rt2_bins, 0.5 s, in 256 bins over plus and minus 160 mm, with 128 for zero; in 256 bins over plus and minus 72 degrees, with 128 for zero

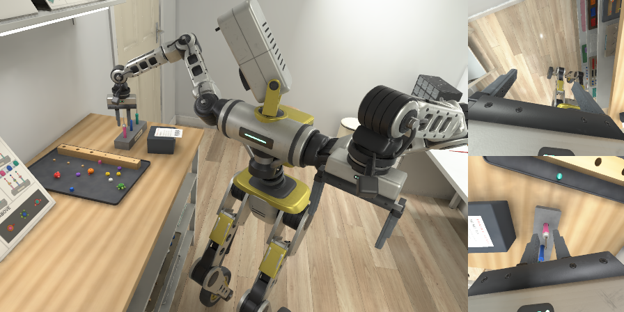R 90 -646 110, 0 0 -100, 78 -63 0, 28. L 384 347 374, 0 0 -100, 0 -100 0, 110. Base. Camera 859 404 742, -72 -46 -52, -58 81 10

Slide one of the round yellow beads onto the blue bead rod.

0 142 142 171 128 128 130 190 128 128 128 128 128 128 0 128 128 128
